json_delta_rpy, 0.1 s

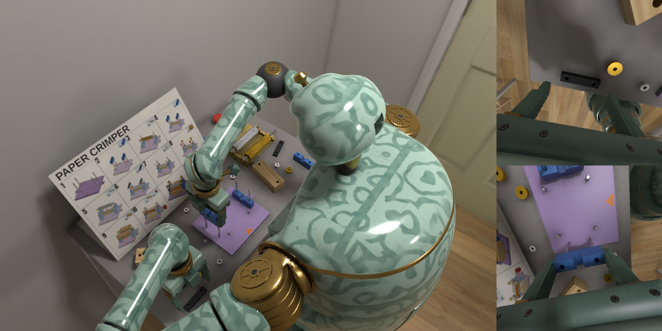R 378 81 111, 0 0 -100, -100 0 0, 72. L 287 255 56, -20 1 -98, -1 -100 0, 87. Base. Camera -37 448 996, 39 -50 -78, -78 -62 1

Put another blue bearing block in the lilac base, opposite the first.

{"right": {"position": {"x": 0.3, "y": 0.1, "z": 0.2}, "grip": 0.55}}
